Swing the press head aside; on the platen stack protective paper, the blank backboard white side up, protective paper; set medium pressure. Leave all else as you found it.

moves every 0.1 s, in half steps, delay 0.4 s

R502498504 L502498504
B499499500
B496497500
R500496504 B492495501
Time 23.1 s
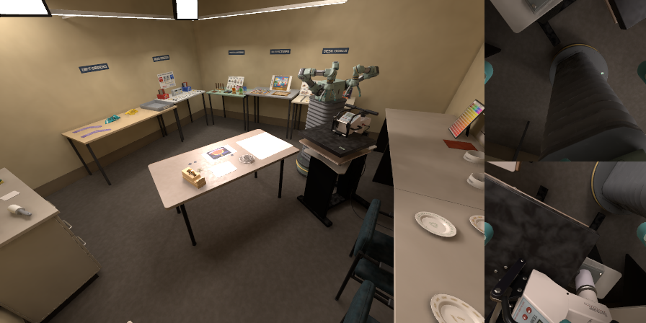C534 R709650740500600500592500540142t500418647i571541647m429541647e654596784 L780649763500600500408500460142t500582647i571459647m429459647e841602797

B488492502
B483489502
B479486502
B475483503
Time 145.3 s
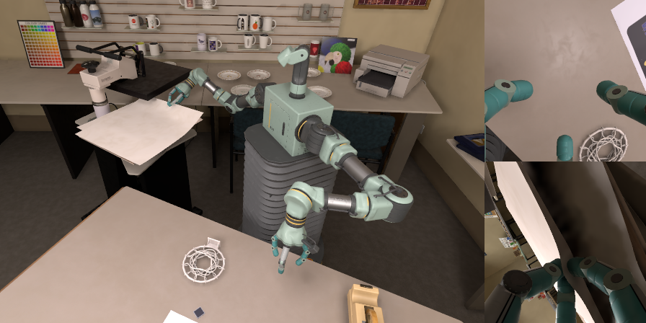C538 R400709656435552444576553462000t500494648i508506648m496504649e493708657 L541710393489596476459474413070t500543647i538478647m463478647e617659409

R502496500t500486499i512507500m484509499
Rt500487500i513507501m485509501
Rt500494500i506503501m493504501
Rt500498500i502501500
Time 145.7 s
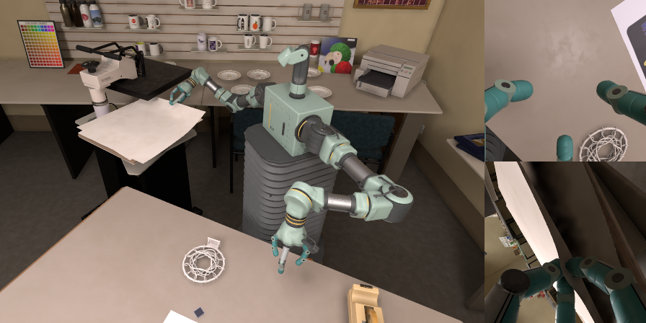C538 R401709658435552444576554462000t500494648i508505647m495503648e494707658 L541710393489596476459474413070t500543647i538478647m463478647e617659409

R504498503m501500500
R509496509500502498500m501500500
R517496519500504498500
R529494533501508496500
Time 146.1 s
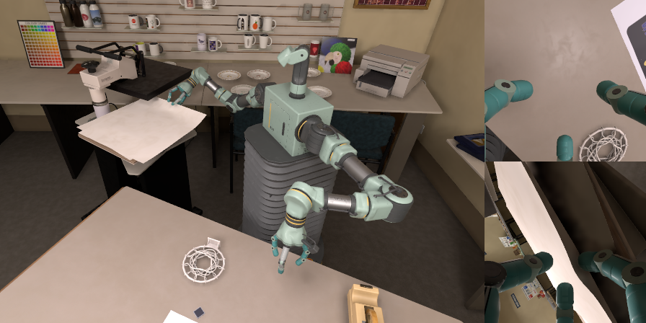C538 R401709658435552444576554463029t500478646i520511646m480511646e494707658 L541710393489596476459474413070t500543647i538478647m463478647e617659409

R538494542503510494500
R539488545503514492500
R533480538504516490500
R518466517502520488500
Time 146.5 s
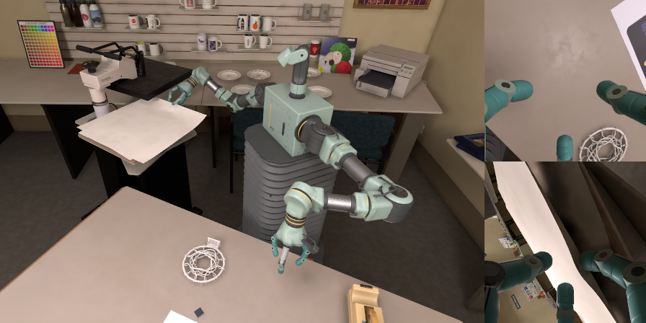C538 R402709660435553445576553462031t500477646i520512647m480512646e495707659 L541710393489596476459474413070t500543647i538478647m463478647e617659409

R503456496502522488500
R484462473504522488500
R470478457504520488500
R462496447504518490500
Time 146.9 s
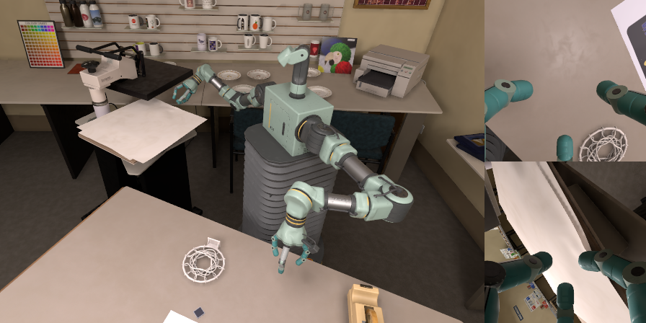C538 R408708667433556451575551457031t500477646i520512646m480512646e500706662 L541710393489596476459474413070t500543647i538478647m463478647e617659409

R460508445502516490500
R468524457501512492500
R478536470501510494500
R489544482501508496500
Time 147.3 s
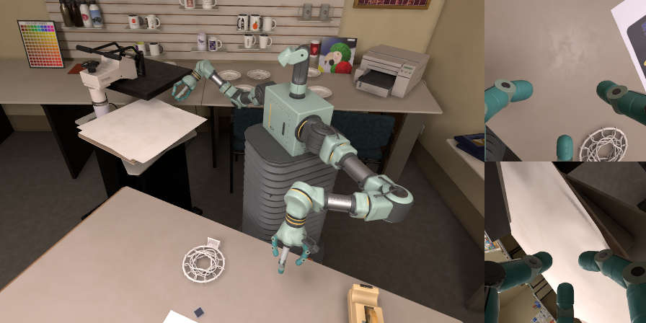C538 R406702665432562461572546448031t500477646i520512646m480512646e501703664 L541710393489596476459474413070t500543647i538478647m463478647e617659409

R496542489e498532477
R499532496
R502522498
hold
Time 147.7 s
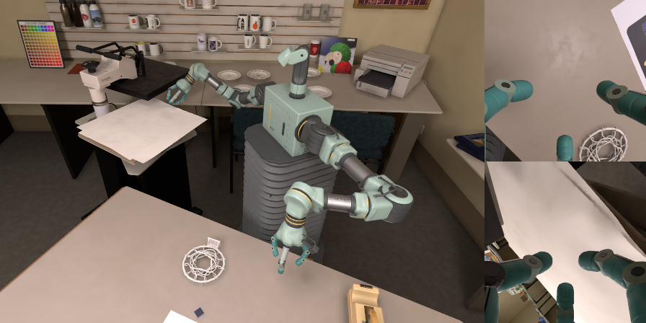C538 R400706657433566468570543442031t500477646i520512646m480512646e498704662 L540710393489596476459474413070t500543647i538478647m463478647e617659409

hold
hold
Ri501501501
hold
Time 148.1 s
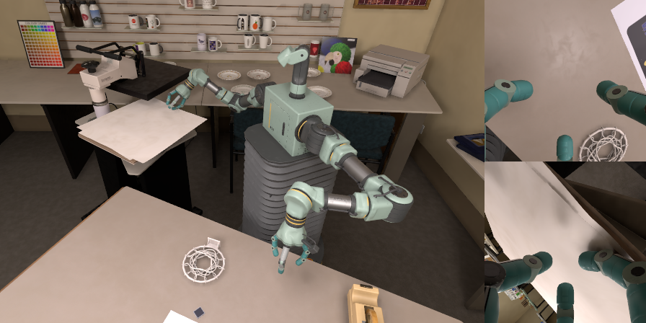C538 R399712655432567469569542441031t500477646i520512646m480512646e498708659 L541710393489596476459474413070t500543647i538478647m463478647e617659409

R500498500
R500490500i502502501
R502476500
R508454503502502502500i502502501
R515434506t500495500i504502500m496502500
R533418511506500503500t500487500i511506499m489506500
R550410516510500504500t500480500i517510499m482510500
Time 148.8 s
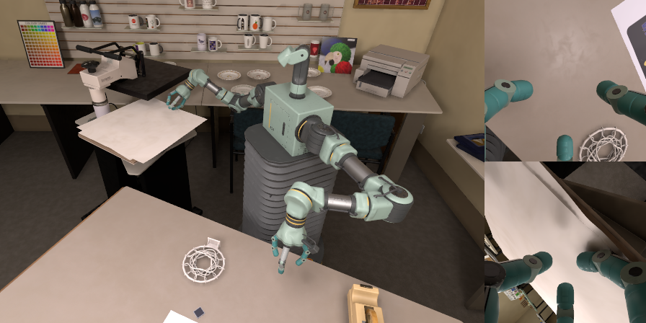C538 R399713655433567469569542441030t500477646i519511647m480512646e498708659 L541710393489596476459474413070t500543647i538478647m463478647e617659409

R567408523514500504500t500475500i522513500m478513500
R575410526514502502500t500477500i521512500m479512500
R568420529513508496500
R555432533512516488500
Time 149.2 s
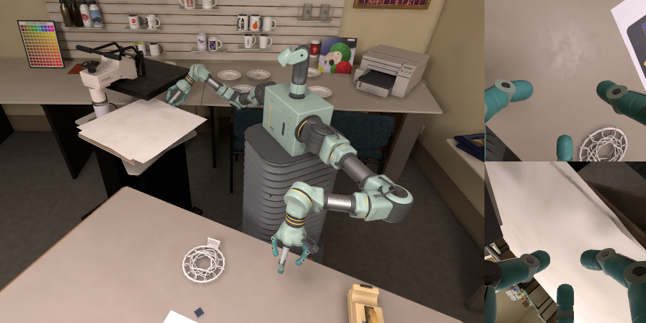C538 R401703656432567471568544441039t500472646i524514647m477514646e499703663 L541710393489596476459474413070t500543647i538478647m463478647e617659409

R537452536510526477500
R524466540507534469500
R515476543504538464500
R512478542504540462500
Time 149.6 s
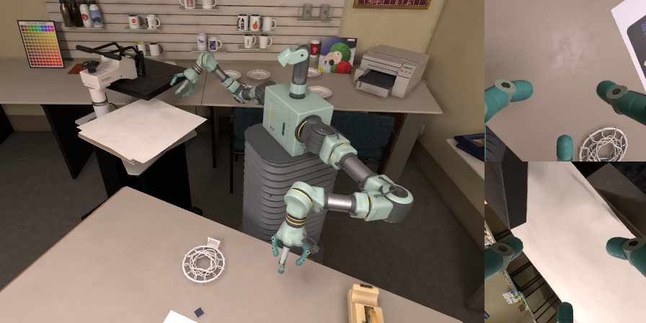C538 R413688661430568478566549444093t500445647i547527647m453527647e505696669 L541710393489596476459474413070t500543647i538478647m463478647e617659409

R512478542504540462500
R510478542506540462500
R512478542506540462500
R509480544506542462500
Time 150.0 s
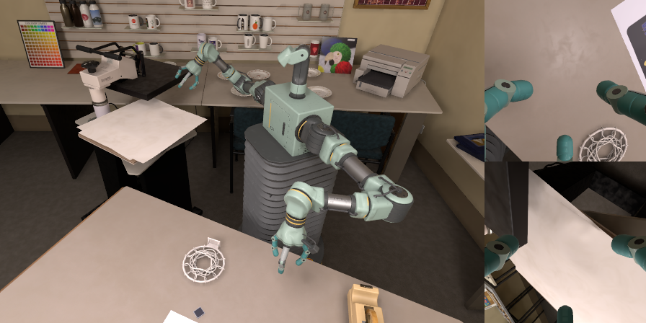C538 R419682668440579493562542434099t500442647i550529647m450529647e505683675 L541710393489596476459474413070t500543647i538478647m463478647e617659409

R511480544506542462500
R509480544504542464500
R510480542504540464500
R510482542504540462500
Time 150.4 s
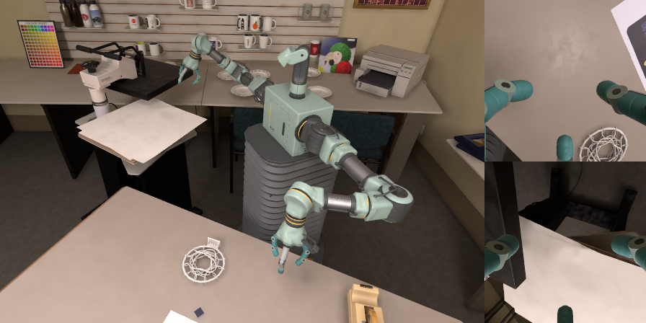C538 R421679676460591508553530421099t500442647i550529647m450529647e500668676 L541710393489596476459474413070t500543647i538478647m463478647e617659409

R510482540506538462500
R510482538505536466500
R509484532506530475500e460436459
R508488524505522483500
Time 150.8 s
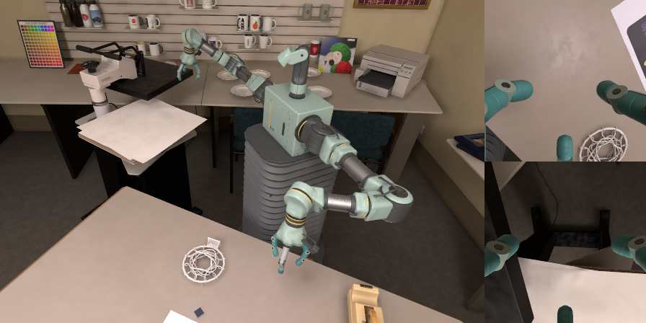C538 R423676685485597517537522410099t500442647i550529647m450529647e491655672 L541710393489596476459474413070t500543647i538478647m463478647e617659409

R506490513
R505494505
hold
hold
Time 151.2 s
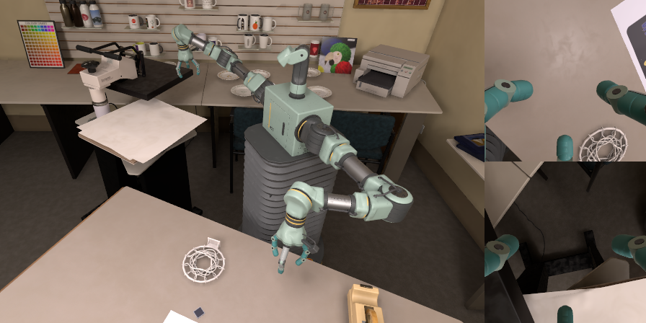C538 R424674691508598520522518404099t500442647i550529647m450529647e482643665 L540710393489596476459474413070t500543647i538478647m463478647e617659409

hold
hold
hold
hold
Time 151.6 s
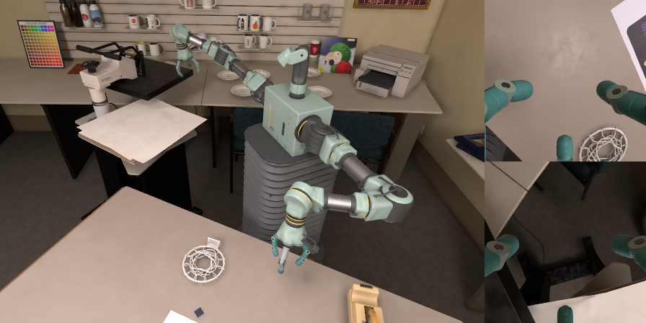C538 R425673693515597521516519403099t500442647i550529647m450529647e480640662 L541710393489596476459474413070t500543647i538478647m463478647e617659410

R504498499
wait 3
R504494499 L502496500
R504486499e496486497 L502488500e498488500
R502472498e496474497 L502474500e498476500
R502456498e496460497 L502460500e496462499
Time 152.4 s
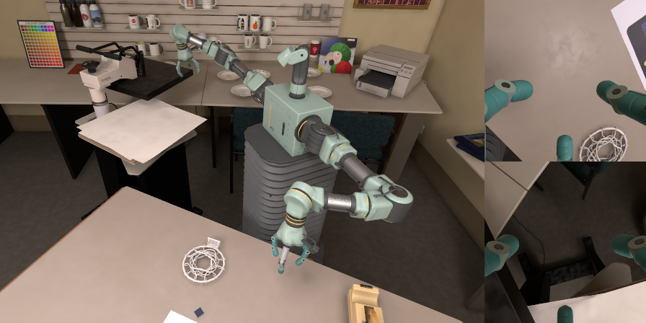C538 R425673693515597521516519403099t500442647i550529647m450529647e480640663 L541710393489596476459474413070t500543647i538478647m463478647e617659409

R502444498e495448495 L502446498e496454499
R504444499e497448495 L502444500e496452499
R504450499e497454495 L504452501e498456498
R504458499e498462498 L502460500e498462498
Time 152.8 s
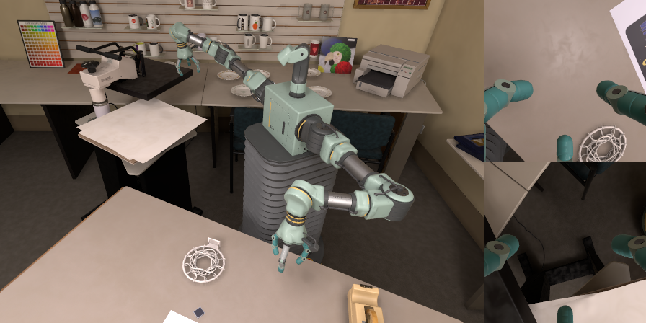C538 R425670693515597521516519403099t500442647i550529647m450529647e480638662 L541707393489596476459474413070t500543647i538478647m463478647e617657410

R504460501e496462497 L502462498e498464498
R504462501e496464499 L502462498e496466497
R504462501e498464500 L502462500e496466499
R504464499e500466502 L502464500e498464498
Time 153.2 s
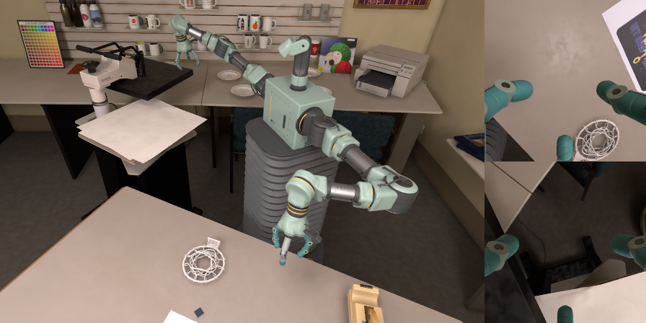C538 R425661693515597521516519403099t500442647i550529647m450529647e480629662 L541698393489596476459474413070t500543647i538478647m463478647e617649409

R504460499e498460500 L502460500e496460499
R504460499e498460500 L502460500e496462499
R502460498e496462497 L502462500e496464499
R502460498e496462497 L502460500e496464499
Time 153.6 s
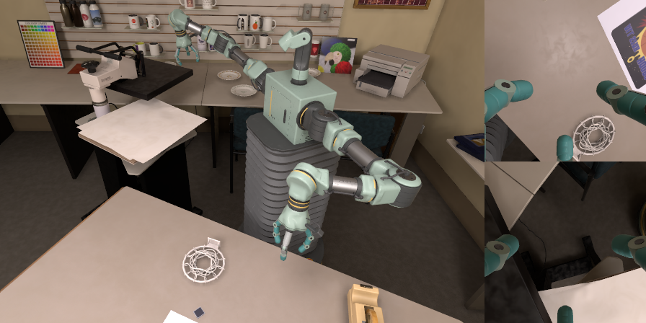C538 R425654693515597521516519403099t500442647i550529647m450529647e479623662 L541691393489596476459474413070t500543647i538478647m463478647e617643409

R504460499e496462499 L502462498e498462500
R504458501e498460500 L502460500e498462500
R504458501e498460500 L504462501e498460500
R504456501e496458499 L502456500e498458500
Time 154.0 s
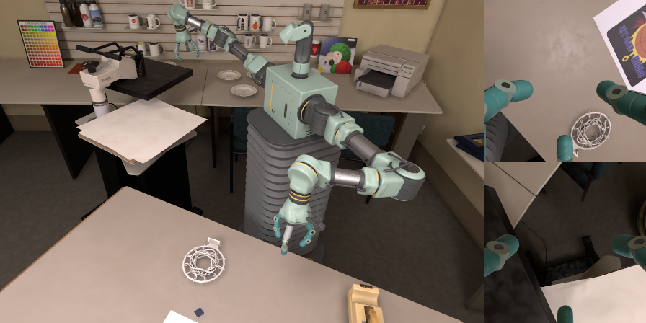C538 R425648693515597521516519403099t500442647i550529647m450529647e480616662 L540685393489596476459474413070t500543647i538478647m463478647e617636409

R504456499e498458500 L504458499e498456500
R504456499e498458500 L502456498e496458499
R504456499e498458500 L502458500e496458499
R504458499e498458500 L502458500e496458499
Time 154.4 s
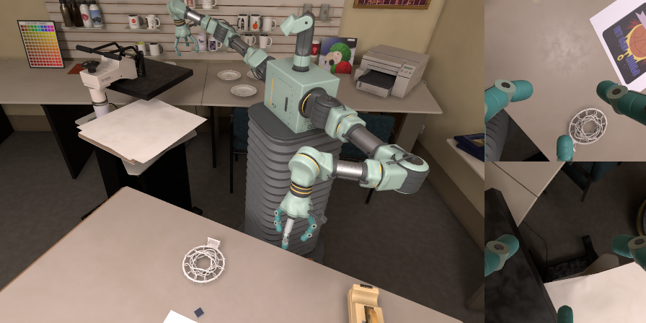C538 R425641693515597521516519403099t500442647i550529647m450529647e479609662 L540678393489596476459474413070t500543647i538478647m463478647e617629409

R504464499e500464502 L502464500e496458497
R504476499e499474504 L502476500e498466500
Re499486504
hold
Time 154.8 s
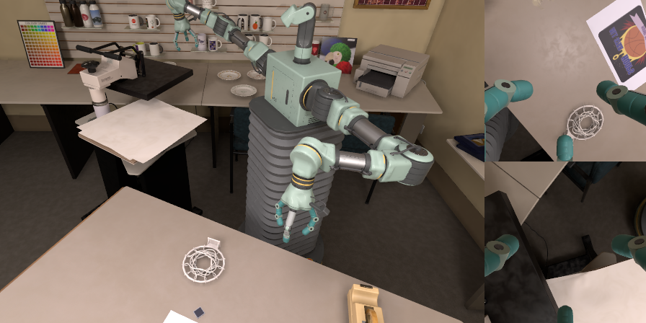C538 R425634693515597521516519403099t500442647i550529647m450529647e480602662 L541671393489596476459474413070t500543647i538478647m463478647e617622409

hold
L504498499
R504494501
hold
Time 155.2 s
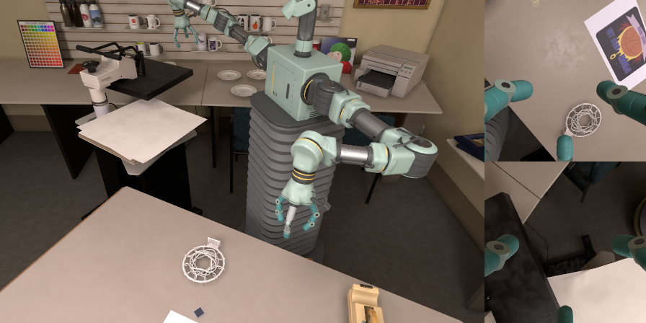C538 R425630693515597521516519403099t500442647i550529647m450529647e480597663 L540667393489596476459474413070t500543647i538478647m463478647e617615409

B501498501
B505493505
B512484512
B519475519
